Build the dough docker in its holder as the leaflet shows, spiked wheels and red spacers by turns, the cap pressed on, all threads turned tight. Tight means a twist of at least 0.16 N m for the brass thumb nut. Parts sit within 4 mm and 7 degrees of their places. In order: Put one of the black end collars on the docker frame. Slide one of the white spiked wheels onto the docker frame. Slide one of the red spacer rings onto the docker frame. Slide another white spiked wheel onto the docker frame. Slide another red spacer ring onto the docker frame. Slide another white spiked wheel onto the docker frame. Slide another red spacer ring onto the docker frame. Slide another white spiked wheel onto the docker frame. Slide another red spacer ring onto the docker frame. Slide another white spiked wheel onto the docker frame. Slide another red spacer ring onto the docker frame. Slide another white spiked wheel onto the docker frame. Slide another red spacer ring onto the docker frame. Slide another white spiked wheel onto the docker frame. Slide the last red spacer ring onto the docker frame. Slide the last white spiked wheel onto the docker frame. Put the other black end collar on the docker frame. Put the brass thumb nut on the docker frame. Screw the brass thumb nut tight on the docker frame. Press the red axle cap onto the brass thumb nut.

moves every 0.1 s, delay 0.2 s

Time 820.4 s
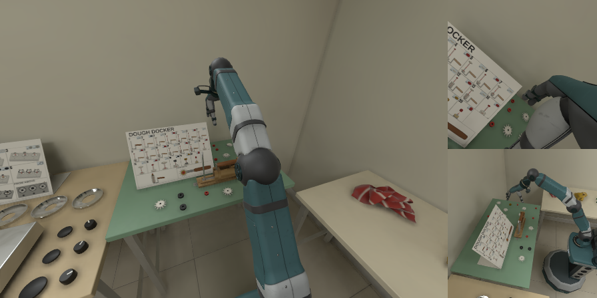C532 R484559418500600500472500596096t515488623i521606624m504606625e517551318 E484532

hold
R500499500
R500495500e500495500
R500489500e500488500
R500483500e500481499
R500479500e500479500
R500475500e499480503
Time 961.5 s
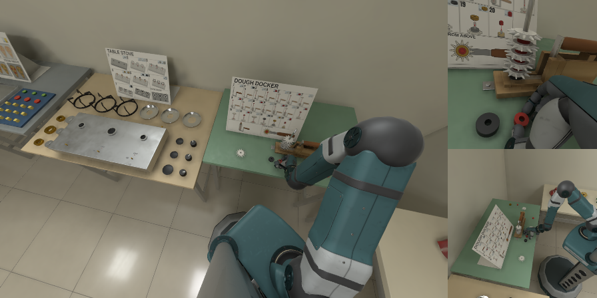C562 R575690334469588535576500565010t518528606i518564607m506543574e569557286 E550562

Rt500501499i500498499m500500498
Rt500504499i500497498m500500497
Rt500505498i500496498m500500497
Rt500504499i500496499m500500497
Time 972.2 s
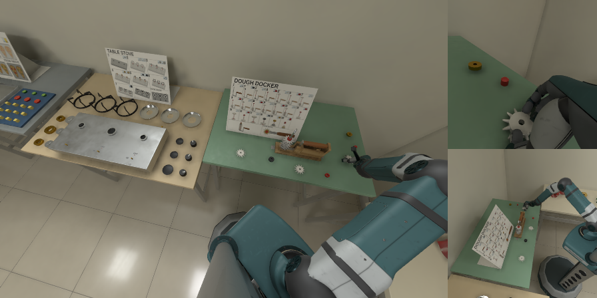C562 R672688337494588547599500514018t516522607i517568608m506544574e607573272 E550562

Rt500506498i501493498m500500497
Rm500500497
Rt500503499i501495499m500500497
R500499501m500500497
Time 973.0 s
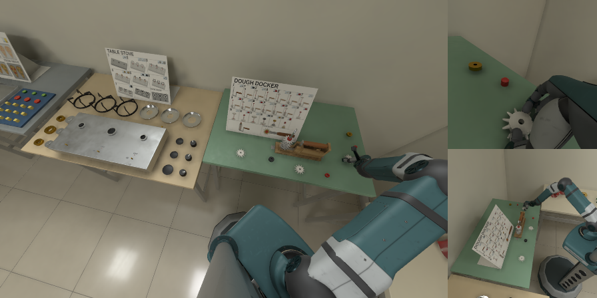C562 R672686337494588547599500514018t517523607i517568608m506544566e606569270 E550562

R473460501500497500500m500501499
R460462502499495500500t499503498
R449468502499493500500t499504498i500494497m500501499
R442473503500492500500t500505498i501493497m500500498
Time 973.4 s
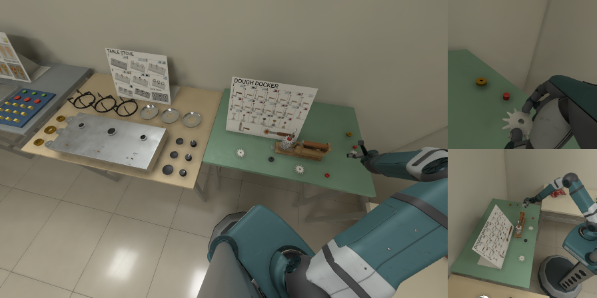C562 R664670337492588547599499517018t517523607i517568608m506544565e597556266 E550562

R439477504500492501500i501492497m500500498
R438477504500491501500t500506497
R439477504499490501500t500507497i502491496
R438476504499490500500
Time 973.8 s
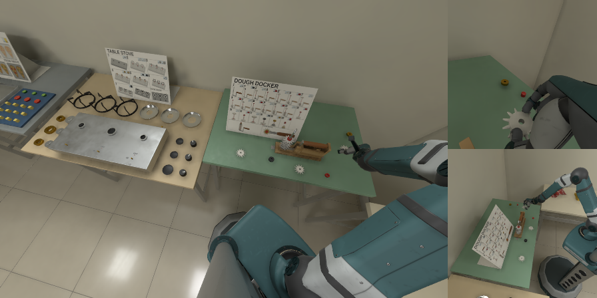C562 R644660338488588546596499526018t517523607i517568608m506545564e586546263 E550562

R438476504500489501500
R437477504500489501500t499507497
R437477504500488501500
R437477504500488501500
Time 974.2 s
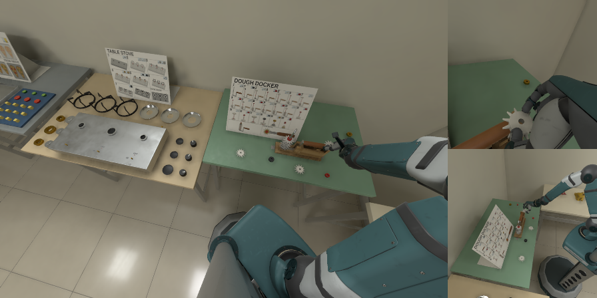C562 R617649338481588543591499541018t517523607i518568608m506545563e569534254 E550562

R438476504500487501500
R440478504500487501500
R452483504500490501500
R466488503500493501500
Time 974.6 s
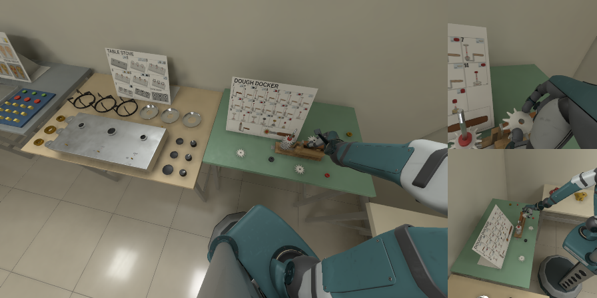C562 R592639339474588539583499556018t517523607i518568608m506545563e558529245 E550562

R480493503500496501500
Rt500505498i500493497
R497500502500499500500t500503499i500495498
R499500501m500500501
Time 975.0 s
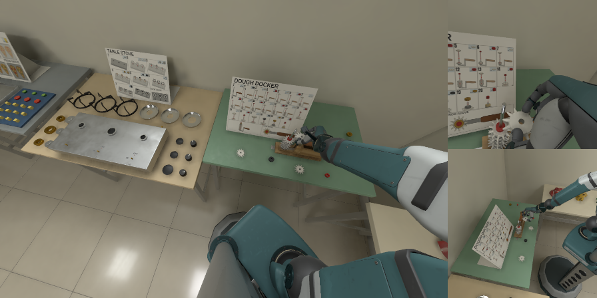C562 R581635340471588537578500563018t517523607i518568608m506545563e555528241 E550562

hold
Rt500503498
hold
R500500507
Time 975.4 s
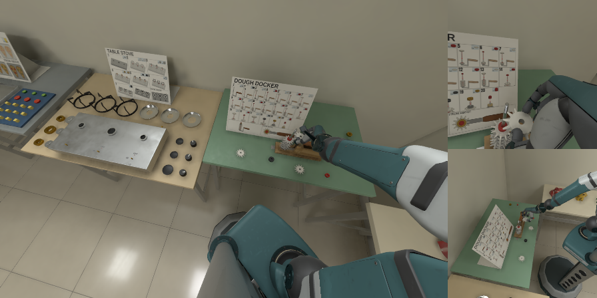C562 R580635340471588537578500563018t517523607i517568608m506545564e555528241 E550562

R502500518500499500500
R503501528
R504502532500499500500
R503505526500499500500
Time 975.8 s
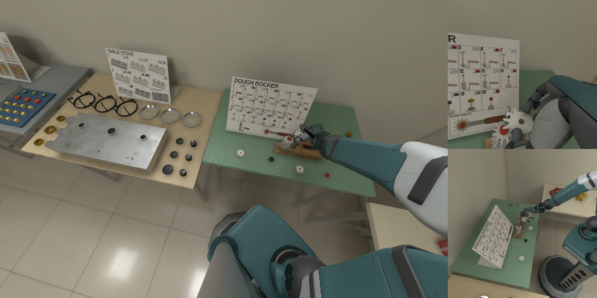C562 R581635343470588537577500564018t517523607i517568608m506545564e556528244 E550562

R501508514m500500501
R500510505i501494498
R500509501i501495498
R500511500
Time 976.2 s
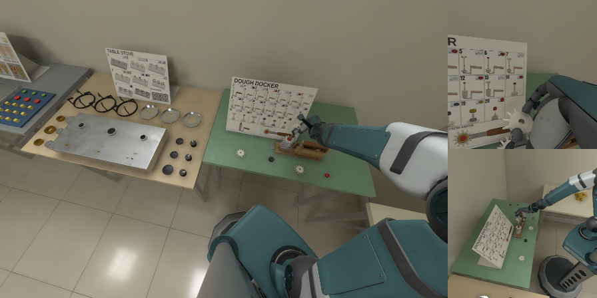C562 R582637353470588536576500565018t517523607i517568608m506545564e558531252 E550562

R500516499
R500518499
R500515500
R500509500
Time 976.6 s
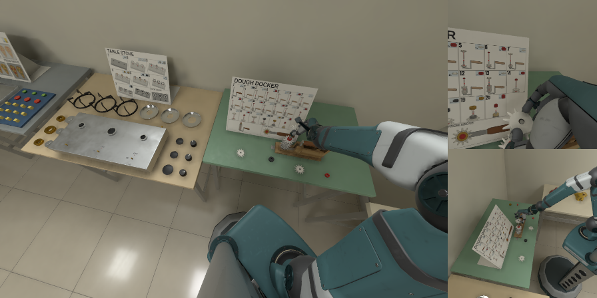C562 R582643353470588536576500565018t517523607i517568608m506545565e560534257 E550562

hold
hold
hold
R501508500
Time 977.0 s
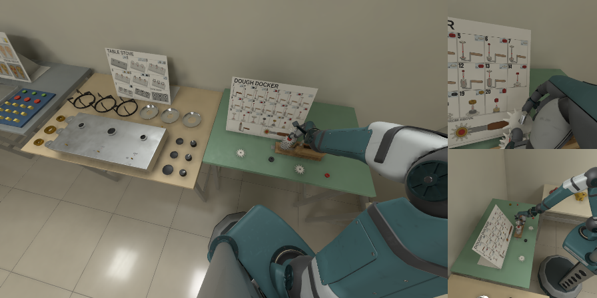C562 R582646354470588536576500565018t517523607i517568608m506545565e560535259 E550562

R500517500
R500523500
R500524500
R500520499
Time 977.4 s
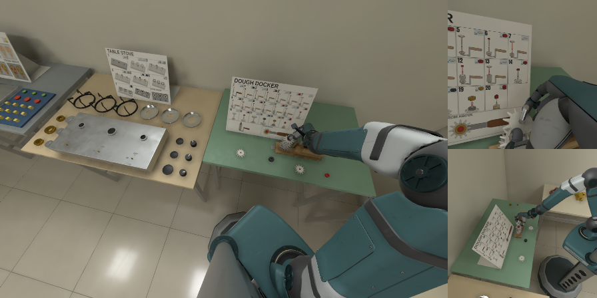C562 R582651354470588536576500565018t517523607i517568608m506545565e561536261 E550562

R500514499t499502499i500496498
R500507499t500501500i500499500
Rt500499500i500501500
R501500500t500496500i500503500
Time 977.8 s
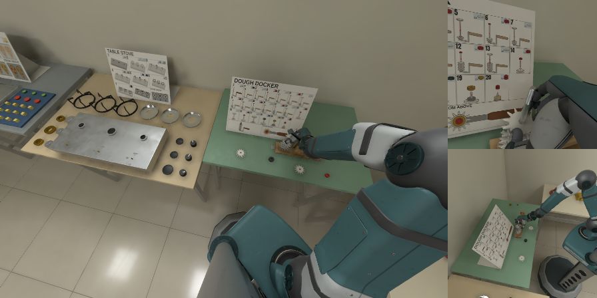C562 R582658353470588536576500565018t517523607i517568608m506545565e563540268 E550562

Rt499494500i499506500
Rt499497500m500499504
Ri500503499m500500506
Rt500501499i500501499m500500506
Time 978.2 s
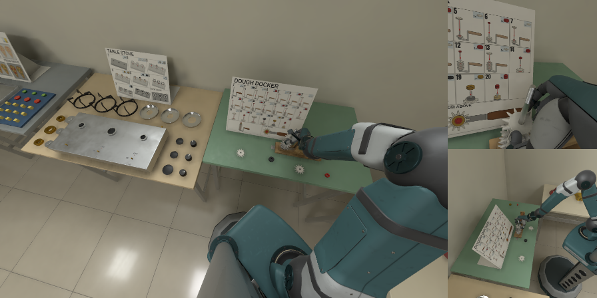C562 R582658353470588536576500565025t516518607i516574609m506544566e563540268 E550562

Rm500500505
hold
hold
R503490496500501500500m500500501
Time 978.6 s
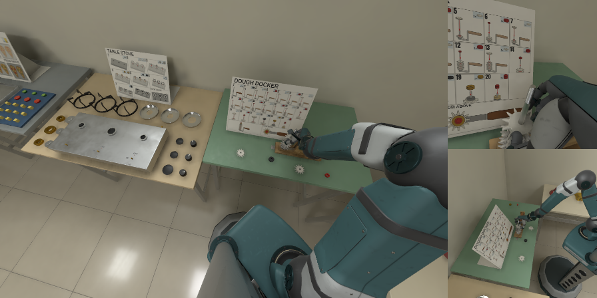C562 R582658353470588536576500565025t516519606i516575608m506544573e563540268 E550562

R509481490500502500500
R522481475500506500500
R535491462499509499500t501504500i501496500
R543508458497510499500t500502500i500498499
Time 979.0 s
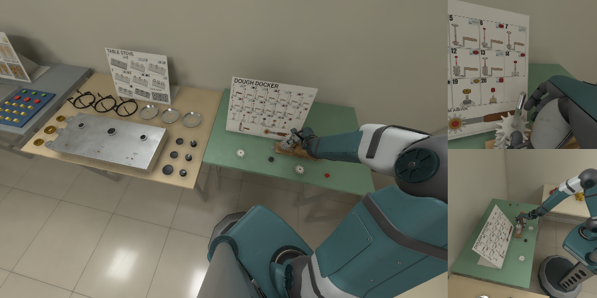C562 R586653349471588537579500562025t516519606i516575608m506544574e563536261 E550562

R546522460496510498500t500503500i500497500
R547532461496509498500t500500499i500498500
R547534462496509497500t500501500
R547535460495509497500t500501500i500498500
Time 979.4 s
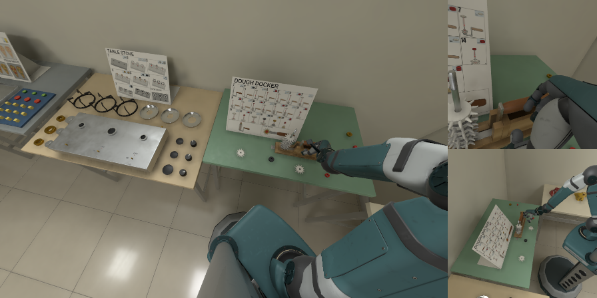C562 R603659333478590537586500550020t516522606i517571607m506544574e570537259 E550562

R547534461495509498500t500500501i500500501
R547533461495509498500t500501500
R545532463496509498500i500501500
R536526469497507498500
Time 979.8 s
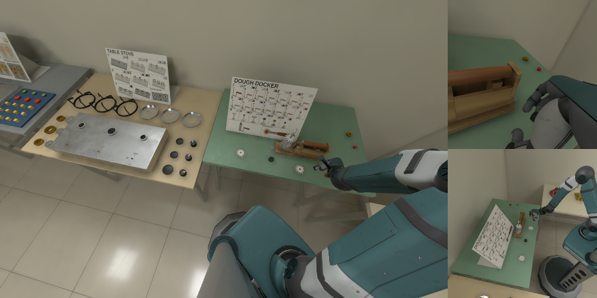C562 R622673318485593533592501539019t516523606i517570608m506544574e583543262 E550562

R526519477498505498500
R515510487t500499500
R507504494499501500500
hold
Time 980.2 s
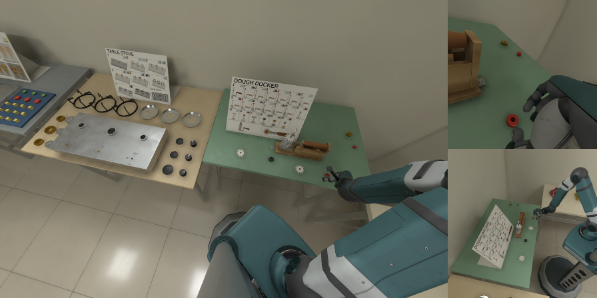C562 R632681309489594532595500532018t516524606i517571608m506544574e591548262 E550562

hold
R502505506500499500500
R504511512500498500500
R504515514
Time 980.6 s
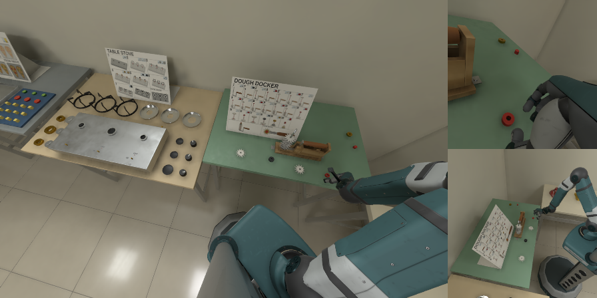C562 R633682309489595531595500532019t516523606i517571608m506544574e593550263 E550562

R503515510500499500500
R501514505
R501512502
R500507501
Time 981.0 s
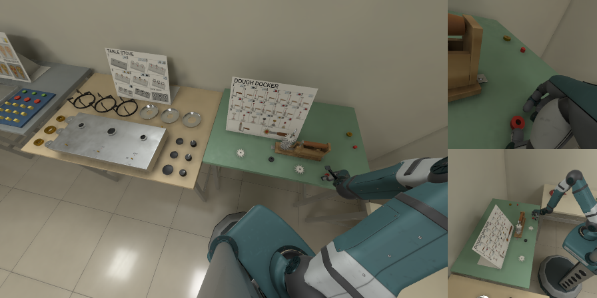C562 R634688313489595531594500534019t516523606i517571608m506544574e595554266 E550562

hold
hold
Rt501505500i500495500
hold
Ri501495500
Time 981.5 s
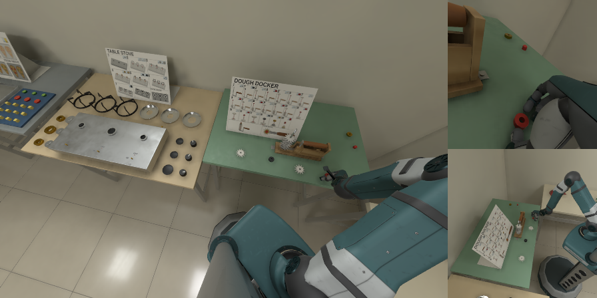C562 R634690314489594531594500534019t516523606i517571607m506544574e597557268 E550562

Ri500495500
Ri500495500
Rt500502500i500495500
Rt500503500i500495500
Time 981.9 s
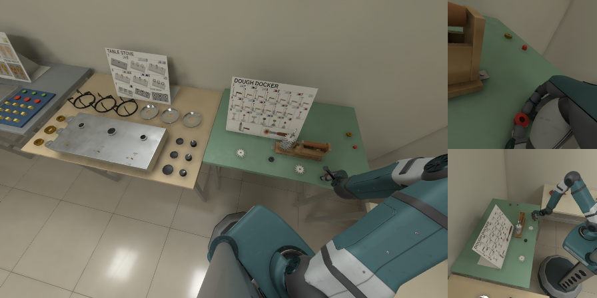C562 R634690314489594531594500534011t517528606i518565608m506544574e597557268 E550562

Rt500501500i500499499
Rt500502499i500497498m500500498
Rt500504498i501496497m500500497
Rt500502499i501497499m500500497
